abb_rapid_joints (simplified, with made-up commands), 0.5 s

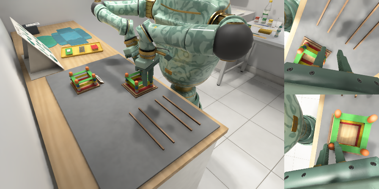R joints 102 38 -99 134 -108 73 -38, 312 -52 95, -14 35 -93, 92 38 0, 17. L joints 115 36 -102 124 127 -96 45, 392 118 129, 0 -1 -100, 94 35 0, 32. Torso joints 279. Base. Camera 760 611 550, -44 -64 -63, -82 58 -2
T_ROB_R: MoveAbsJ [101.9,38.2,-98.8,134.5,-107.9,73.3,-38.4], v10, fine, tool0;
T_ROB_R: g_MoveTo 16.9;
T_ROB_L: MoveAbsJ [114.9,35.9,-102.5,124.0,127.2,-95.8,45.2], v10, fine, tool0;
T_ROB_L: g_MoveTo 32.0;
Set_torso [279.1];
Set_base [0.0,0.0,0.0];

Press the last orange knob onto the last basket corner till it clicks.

T_ROB_R: MoveAbsJ [101.6,38.0,-99.3,134.4,-108.6,73.2,-38.3], v10, fine, tool0;
T_ROB_R: g_MoveTo 29.9;
